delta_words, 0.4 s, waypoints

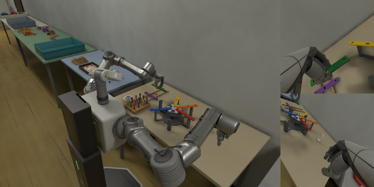R 413 734 719, 1 100 1, 51 -1 86, 28, tips 15 29 134, 26 73 135, 7 73 135, -11 43 71. L 153 795 1404, 0 100 0, -78 0 -63, 17, tips 16 -33 134, 25 -67 135, 7 -67 135, -12 -47 60. Base. Camera 952, 0 52 85, 100 1 0

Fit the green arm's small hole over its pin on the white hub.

R right 0 open 1t500500500i500500500r500500500 L right 25 near 115 cw 1 close 15t499487496i499508498m500506498r500501500 B500500500
